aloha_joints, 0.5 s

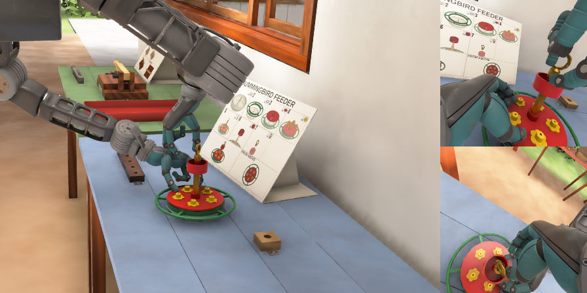R joints 53 24 -82 92 74 -85 -95, 413 -45 169, 32 -11 -94, -89 31 -34, 27, tips 13 28 124, 24 70 125, 6 70 125, -10 40 66. L joints -3 15 -35 80 73 -14 -8, 432 -17 55, 2 -78 -63, -99 5 -10, 52, tips 16 -14 124, 24 -80 125, 6 -81 125, -10 -40 66. Torso joints 551. Base. Camera -281 -1199 640, 54 78 -32, 83 -55 6
[-0.046, 0.260, -0.610, 1.403, 1.269, -0.251, -0.132, 0.54, 0.016, -0.014, 0.124, 0.024, -0.080, 0.125, 0.006, -0.081, 0.125, -0.010, -0.040, 0.066, 0.927, 0.418, -1.426, 1.600, 1.288, -1.487, -1.663, 0.28, 0.013, 0.028, 0.124, 0.024, 0.070, 0.125, 0.006, 0.070, 0.125, -0.010, 0.040, 0.066, 0.551, 0.000, 0.000, 0.000]

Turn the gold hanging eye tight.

[-0.051, 0.256, -0.616, 1.383, 1.265, -0.249, -0.137, 0.55, 0.007, -0.012, 0.124, 0.024, -0.081, 0.125, 0.003, -0.079, 0.125, -0.010, -0.041, 0.066, 0.925, 0.470, -1.416, 1.621, 1.298, -1.488, -1.697, 0.36, 0.014, 0.020, 0.125, 0.024, 0.070, 0.125, 0.006, 0.070, 0.125, -0.010, 0.040, 0.066, 0.550, 0.000, 0.000, 0.000]
